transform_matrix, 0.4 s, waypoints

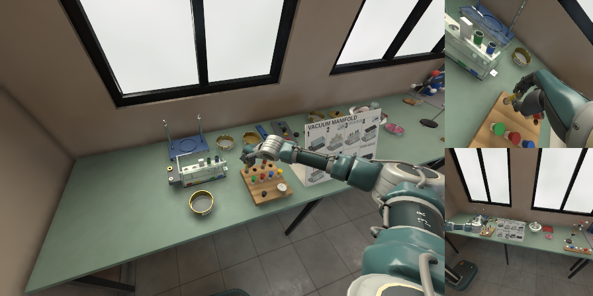R 581 -238 97, -1 1 -100, 99 17 -1, 11, tips 15 34 123, 24 61 125, 6 60 125, -10 40 63, -21 40 57. Base. Head -12 46. Camera 132 -22 704, 68 -14 -72, -21 -98 0
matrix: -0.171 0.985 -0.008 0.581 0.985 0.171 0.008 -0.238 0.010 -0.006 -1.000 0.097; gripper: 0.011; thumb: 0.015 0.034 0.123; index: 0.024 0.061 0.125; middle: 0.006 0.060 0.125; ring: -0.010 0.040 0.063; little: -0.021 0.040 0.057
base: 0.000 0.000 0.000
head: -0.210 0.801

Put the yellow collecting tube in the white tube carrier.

matrix: -0.179 0.984 -0.005 0.582 0.984 0.179 0.008 -0.236 0.008 -0.004 -1.000 0.136; gripper: 0.000; thumb: 0.017 0.049 0.119; index: 0.022 0.052 0.122; middle: 0.006 0.052 0.122; ring: -0.010 0.040 0.059; little: -0.021 0.040 0.054
head: -0.206 0.800
